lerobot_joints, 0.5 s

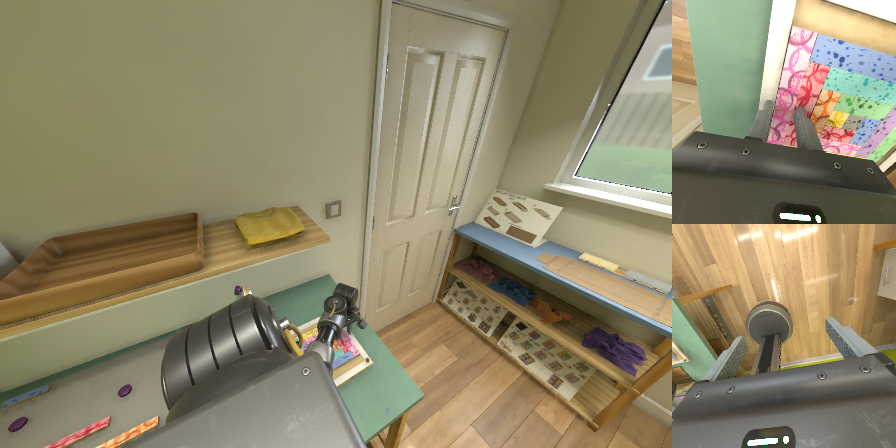R joints 120 41 -107 119 -82 21 167, 459 -279 454, 0 0 -100, 0 -100 0, 110. L joints 14 13 44 74 -13 -93 -121, 410 575 41, 0 0 -100, -100 -2 0, 31. Torso joints 925. Base. Head 61 28. Camera 95 80 849, 43 77 -47, 87 -49 0
{"right_j1.pos": 119.8, "right_j2.pos": 41.1, "right_j3.pos": -106.7, "right_j4.pos": 119.5, "right_j5.pos": -82.1, "right_j6.pos": 20.9, "right_j7.pos": 166.6, "right_grip.pos": 100, "left_j1.pos": 14.3, "left_j2.pos": 13.1, "left_j3.pos": 44.2, "left_j4.pos": 73.8, "left_j5.pos": -13.1, "left_j6.pos": -93.3, "left_j7.pos": -121.4, "left_grip.pos": 28, "t1.pos": 924.7, "forward.pos": 0.0, "left.pos": 0.0, "turn_left.pos": 0.0, "pan.pos": 60.9, "tilt.pos": 28.0}

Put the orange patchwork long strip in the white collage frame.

{"right_j1.pos": 119.8, "right_j2.pos": 41.3, "right_j3.pos": -106.7, "right_j4.pos": 119.6, "right_j5.pos": -82.1, "right_j6.pos": 20.9, "right_j7.pos": 166.5, "right_grip.pos": 100, "left_j1.pos": 12.0, "left_j2.pos": 8.8, "left_j3.pos": 45.7, "left_j4.pos": 84.9, "left_j5.pos": -14.1, "left_j6.pos": -99.9, "left_j7.pos": -121.4, "left_grip.pos": 28, "t1.pos": 924.7, "forward.pos": 0.1, "left.pos": 0.0, "turn_left.pos": 0.0, "pan.pos": 60.8, "tilt.pos": 28.1}
